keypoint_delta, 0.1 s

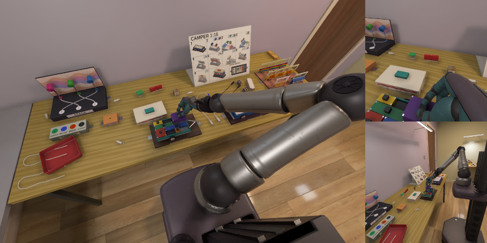R -18 621 461, -55 82 -17, -32 -1 95, 1, tips 17 35 125, 16 58 126, 7 45 65, -10 43 57, -21 41 52. Base. Camera 732, 0 83 55, 100 0 0

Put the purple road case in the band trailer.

R502505499497498507499498498t500507498i501492498m500500500r500500500l500500500 B500500500
